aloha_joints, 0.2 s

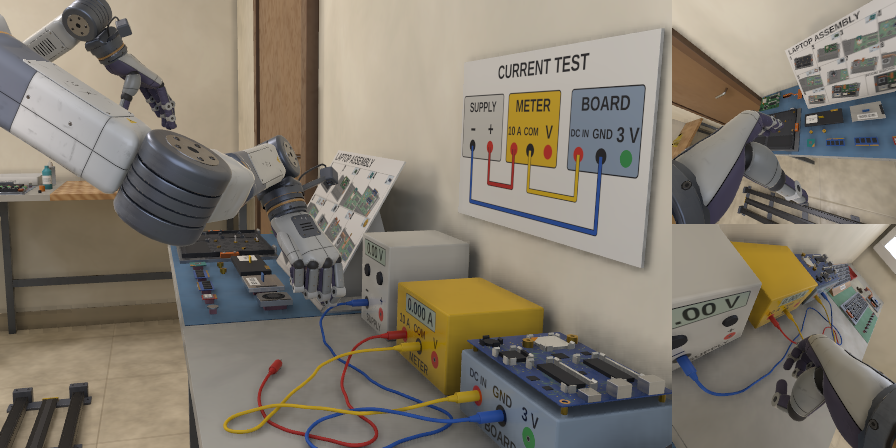R joints 39 49 -48 97 34 -109 127, 518 -388 866, 8 11 -99, -11 -99 -12, 7, tips 18 31 107, 18 64 108, 6 43 74, -10 40 66, -21 39 59. L joints 81 40 -63 116 57 -98 65, 544 136 1127, 0 0 -100, -100 0 0, 96, tips 15 12 123, 21 -106 124, 4 -106 125, -13 -107 122, -28 -104 102. Torso joints 738. Base. Camera -143 -1071 1138, 71 69 -16, 70 -71 1
[1.410, 0.704, -1.107, 2.016, 0.991, -1.710, 1.127, 1.00, 0.015, 0.012, 0.123, 0.021, -0.106, 0.124, 0.004, -0.106, 0.125, -0.013, -0.107, 0.122, -0.028, -0.104, 0.102, 0.681, 0.864, -0.837, 1.692, 0.593, -1.906, 2.225, 0.08, 0.018, 0.031, 0.107, 0.018, 0.064, 0.108, 0.006, 0.043, 0.074, -0.010, 0.040, 0.066, -0.021, 0.039, 0.059, 0.738, 0.000, 0.000, 0.000]

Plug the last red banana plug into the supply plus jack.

[1.411, 0.703, -1.108, 2.016, 0.991, -1.711, 1.128, 1.00, 0.015, 0.012, 0.123, 0.021, -0.106, 0.124, 0.004, -0.106, 0.125, -0.013, -0.107, 0.122, -0.028, -0.104, 0.102, 0.584, 1.003, -0.846, 1.870, 0.567, -1.809, 2.173, 0.08, 0.018, 0.031, 0.107, 0.018, 0.063, 0.107, 0.006, 0.043, 0.075, -0.010, 0.040, 0.066, -0.021, 0.039, 0.059, 0.738, 0.000, 0.000, 0.000]
